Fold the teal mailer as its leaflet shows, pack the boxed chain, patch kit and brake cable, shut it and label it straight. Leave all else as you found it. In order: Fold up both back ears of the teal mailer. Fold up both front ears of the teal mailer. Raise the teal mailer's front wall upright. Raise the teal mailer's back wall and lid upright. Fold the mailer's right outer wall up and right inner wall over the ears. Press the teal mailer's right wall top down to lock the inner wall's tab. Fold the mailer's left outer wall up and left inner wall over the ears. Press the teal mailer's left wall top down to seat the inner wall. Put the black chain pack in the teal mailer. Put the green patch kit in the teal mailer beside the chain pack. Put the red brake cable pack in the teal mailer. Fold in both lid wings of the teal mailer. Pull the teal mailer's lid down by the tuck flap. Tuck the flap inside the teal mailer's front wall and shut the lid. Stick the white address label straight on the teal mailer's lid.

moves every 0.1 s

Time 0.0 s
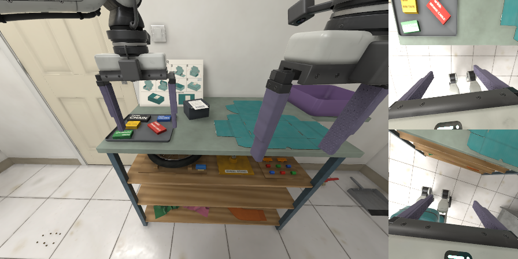C533 R545542294500600500599500512128e610488259 L469548327500600500599500512128e418493273 E493533

hold
R500498500 L500498500
R500494500e500494500 L500494500e500494500
R500489500e500488500 L500488500e500488500
R500484500e500483500 L500483500e500483500
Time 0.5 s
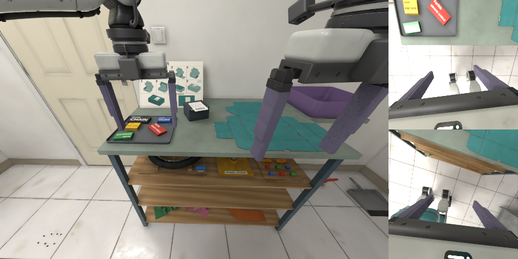C533 R545541294500600500599500512128e609488259 L469548327500600500599500512128e418494273 E493533

R500479500e500480500 L500479500e500480500
R500474500e499478499 L500475500e501478500
R500475500e499478499 L500476500e501479500
R500479500e500480500 L500479500e500479500
R500481500e500480500 L500480500e500480500
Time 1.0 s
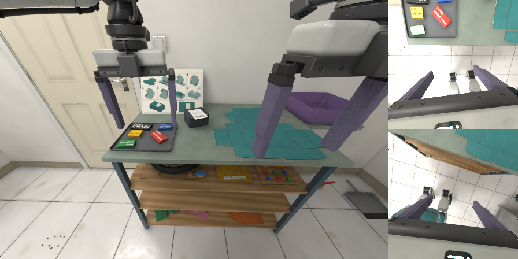C533 R545540294500600500599500512128e609488259 L469546326500600500599500512128e418494273 E493533

R500480500e500480500 L500480500e500480500
R500479500e500480500 L500480500e500480500
R500481500e500480500 L500481500e500480500
R500482500e500480500 L500481500e500480500
R500481500e500480500 L500480500e500480500
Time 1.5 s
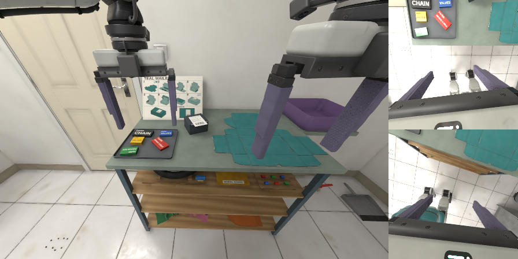C533 R545540294500600500599500512128e609488259 L469546326500600500599500512128e418493273 E493533

R500480500e500480500 L500480500e500480500
R500481500e500481500 L500481500e500480500
R500481500e500481500 L500481500e500481500
R500481500e500481500 L500481500e500481500
R500480500e500481500 L500481500e500481500
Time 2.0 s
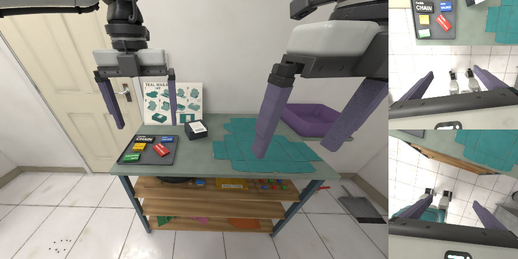C533 R545540294500600500599500512128e609488259 L469546326500600500599500512128e418493272 E493533

R500481500e500481501 L500482500e500481500
R500484500e501481501 L500483500e499481501
R500488500e502483501 L500488500e498483501
R500493500e501490501 L500493500e499490501
L500498500e500497500
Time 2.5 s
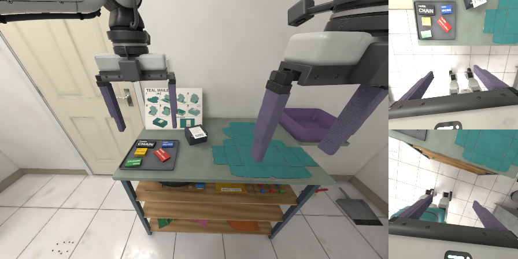C533 R545542294500600500599500512128e610488259 L469548326500600500599500512128e418493273 E493533

hold
hold
hold
B500500498
B500500493
B500500485
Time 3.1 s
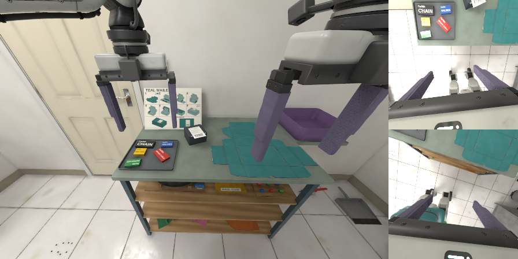C533 R545542294500600500599500512128e610488259 L469548326500600500599500512128e418493273 E493533

B500500477
R501500500 B500500469
B500500461
L501500500 B500500453
B500500447
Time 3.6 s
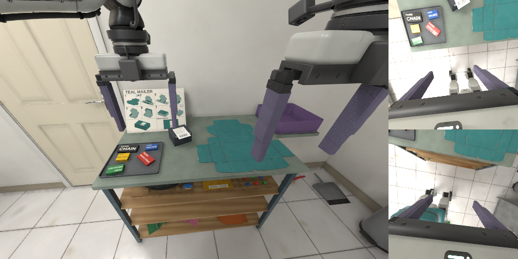C533 R545542294500600500599500512128e610488259 L469548326500600500599500512128e418493273 E493533

B500500441
B500500436
B500500431
R501500499 L501500500 B500500427
B500500424
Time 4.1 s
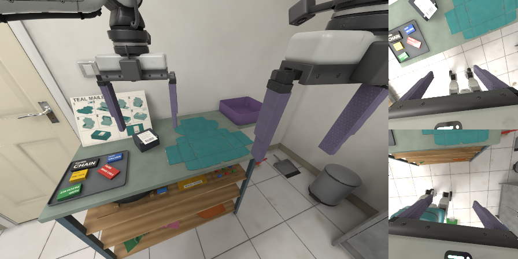C533 R545542294500600500599500512128e610488259 L469548326500600500599500512128e418493273 E493533

B500500422
L500499500 B500500421
B500500420
L500500500 B500500420
B500500422
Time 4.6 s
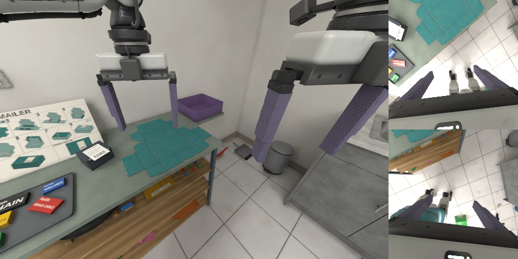C533 R545542294500600500599500512128e610488259 L469548327500600500599500512128e418493273 E493533

B500500425
B500500427
B500500431
B500500436
B500500441
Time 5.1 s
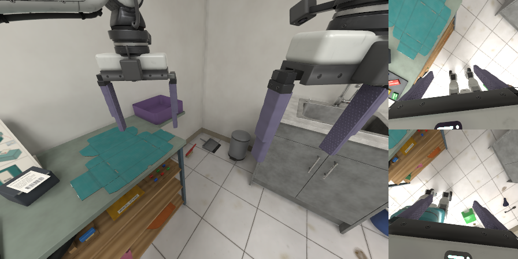C533 R545542294500600500599500512128e610488259 L469548327500600500599500512128e418493273 E493533

B500500447
B500500454
R499500501 L499500500 B500500461
B500500468
B500500476
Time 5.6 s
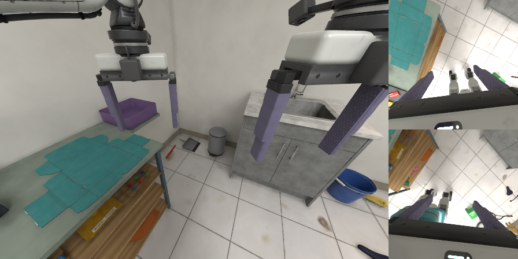C533 R545542294500600500599500512128e610488259 L469548327500600500599500512128e418493273 E493533

B500500485
L499500500 B500500493
R499500500 B503500498
B512500500
B522500500
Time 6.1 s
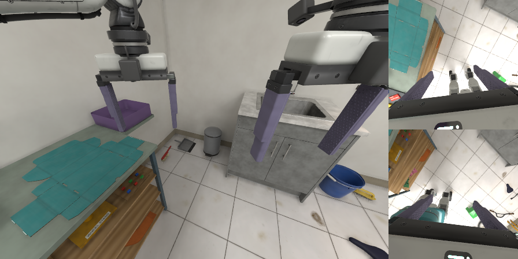C533 R545542294500600500599500512128e610488260 L469548327500600500599500512128e418493274 E493533

B533500500
B542500500
B549500500
R500500501 B555500500
L500500500 B560500500
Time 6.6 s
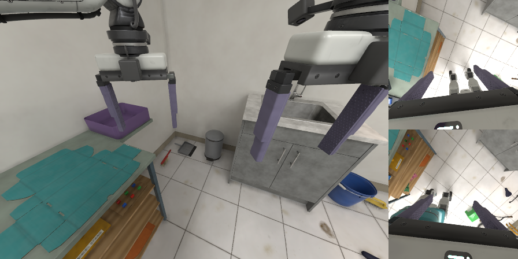C533 R545542294500600500599500512128e610488259 L469548327500600500599500512128e418493273 E493533

B564500500
B565500500
B564500500
B562500500
B559500500
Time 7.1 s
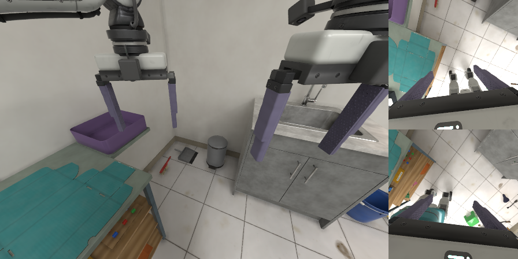C533 R545542294500600500599500512128e610488259 L469548326500600500599500512128e418493273 E493533

L500500500 B554500500
B547500500
B539500500
B530500499
B520500499
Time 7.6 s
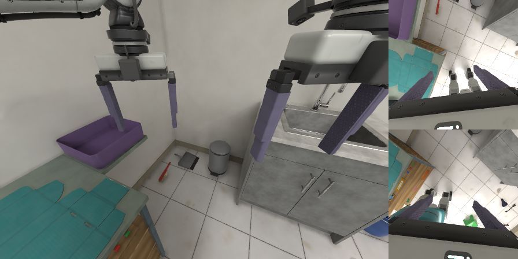C533 R545542294500600500599500512128e610488259 L469548326500600500599500512128e418493272 E493533

B510500500
B502500503
B499500510
B499500520
R499500501 B500500530
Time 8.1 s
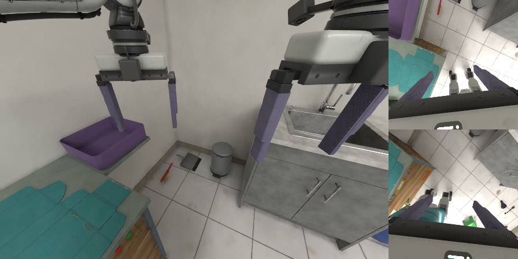C533 R545542294500600500599500512128e609488259 L469548327500600500599500512128e418493273 E493533

L498500501 B501500539
B501500547
R499500500 L499500499 B501500555
B500500562
B500500567
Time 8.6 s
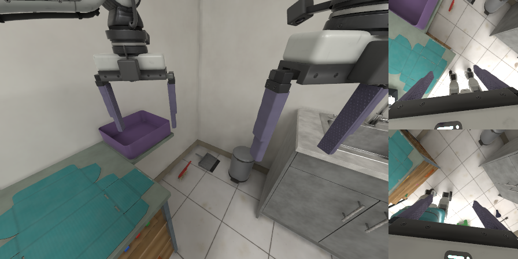C533 R544542294500600500599500512128e609487259 L468548326500600500599500512128e417493272 E493533

B500500571
B500500575
B500500577
L499500500 B500500578
B500500578
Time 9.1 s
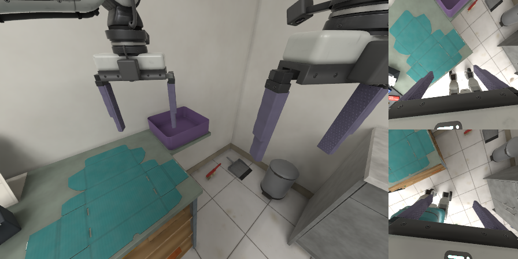C533 R544542294500600500599500512128e609487259 L468548326500600500599500512128e417493272 E493533

B500500576
B500500573
B500500568
B500500563
L501500500 B500500557
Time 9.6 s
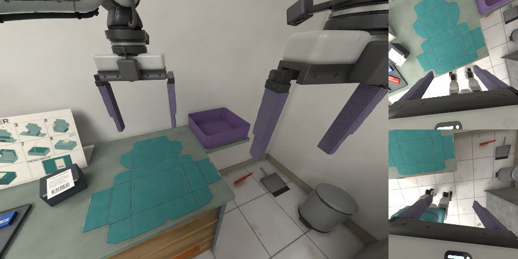C533 R544542294500600500599500512128e609487259 L468548326500600500599500512128e417493273 E493533

B500500550
B500500541
B500500532
L501500500 B500500523
R501500500 B500500514
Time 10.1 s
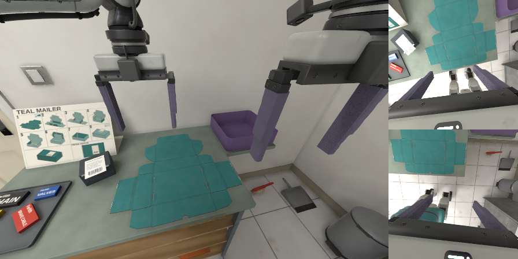C533 R544542294500600500599500512128e609487259 L469548326500600500599500512128e417493273 E493533

L501500500
hold
hold
hold
hold
E504503
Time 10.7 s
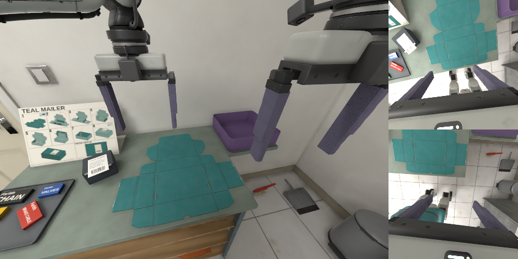C533 R545542294500600500599500512128e610488259 L469548326500600500599500512128e418493273 E493533

E523515
E550532
E572546
E575548
E556536
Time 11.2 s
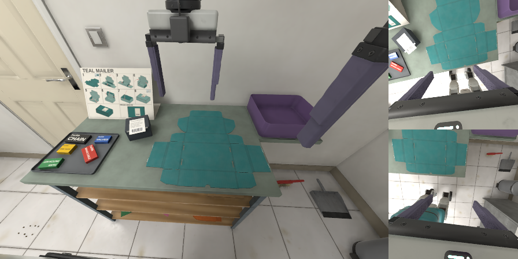C544 R562538280500600500599500483128e614484228 L499544333500600500599500483128e434489297 E510544

hold
hold
hold
hold
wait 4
L502501498499499499500
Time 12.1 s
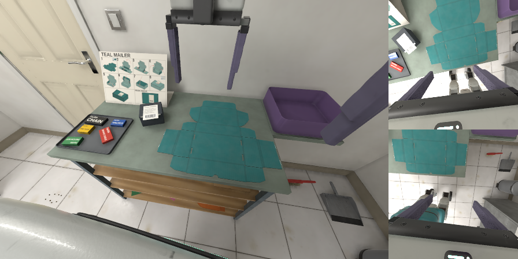C547 R565537276500600500597500476128e613483220 L506543333500600500597500476128e439488302 E514547

L506503496497497497500
L509504494496495496500
L512505491494494495500
L515506487492492494500
L517506486491490493500
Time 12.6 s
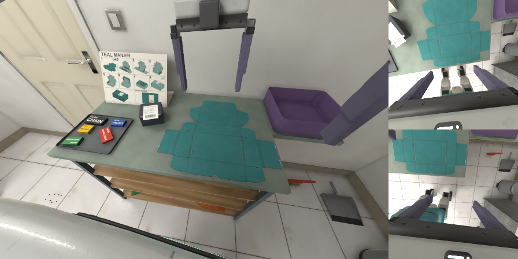C547 R565537276500600500597500476128e613483220 L511546329509599491599490487128e438491304 E514547

L520505484489488491500e497506504
L523503481486485491500e496507504
L526501479483483491500e497510507
L528499478480482491500e496512508
L529495477477480491500e495513508
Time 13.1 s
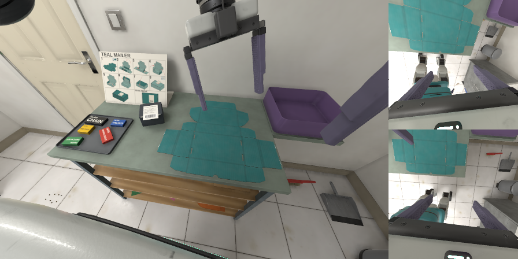C547 R565537276500600500597500476128e613483220 L525547318531590469594475522128e437496307 E514547

L530490478474478492500e494515508
L531486480471477493500e494516508
L531481483468476494500
L530476487464475496500
L529471493460474498500
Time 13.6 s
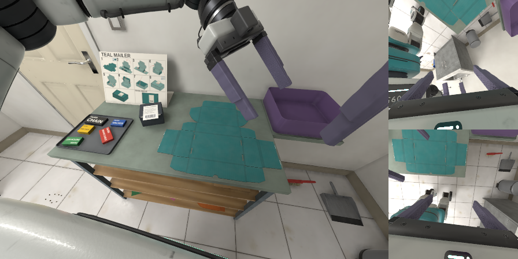C547 R565537276500600500597500476128e613483220 L542538308560558446570494571128e434504311 E514547

L527468500456474499500
L524466509452475501500
L521466519448477502500
L517468528445479503500
L513473537442481504500
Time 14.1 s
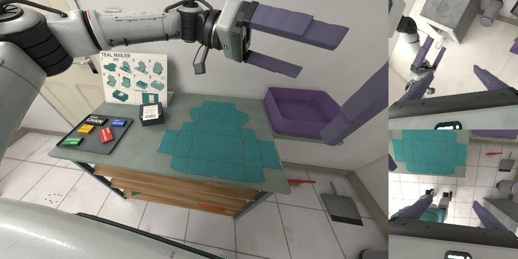C547 R565537276500600500597500476128e613483220 L555520315586507449532569564128e430517315 E514547

L508479546438483505500
L504488554435485505500
L499498560434487504500
L495510563432489502500
L491523564430491501500
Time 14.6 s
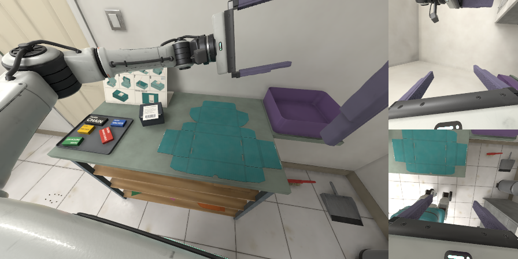C547 R565537276500600500597500476128e613483220 L556516346596474491519588456128e425530317 E514547

L487536562428492499500
L484548556428493497500
L482559548428494495500
L481568540428494494500
L480577529428493493500
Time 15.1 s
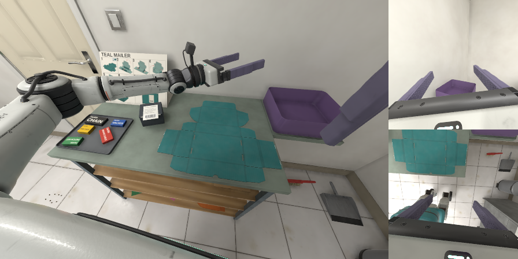C547 R565537276500600500597500476128e613483220 L547545375593489535530472409128e419543315 E514547

L479584517428491494500
L478586506433490499500
L479575497448491507500
L479556495468495516500
L477538497485500522500e501492502
